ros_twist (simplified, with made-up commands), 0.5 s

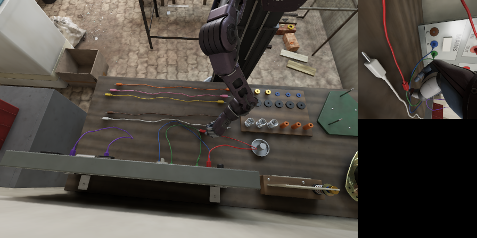R 523 -225 39, -10 -66 -74, 99 -15 0, 10, tips 13 23 104, 13 55 105, 5 36 62, -8 34 56, -18 33 50. Base. Camera 752 -312 739, -36 -6 -93, -9 100 -3

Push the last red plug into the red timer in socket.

twist: {linear: {x: -0.002, y: -0.021, z: -0.057}, angular: {x: 0.00, y: 0.00, z: 0.00}}
gripper: {position: 0.003}
thumb: {thumb_x: 0.000, thumb_y: 0.010, thumb_z: 0.000}
index: {index_x: 0.000, index_y: -0.010, index_z: 0.000}
middle: {middle_x: 0.000, middle_y: 0.000, middle_z: 0.000}
ring: {ring_x: 0.000, ring_y: 0.000, ring_z: 0.000}
little: {little_x: 0.000, little_y: 0.000, little_z: 0.000}
cmd_vel: {linear: {x: 0.000, y: 0.000}, angular: {z: 0.000}}
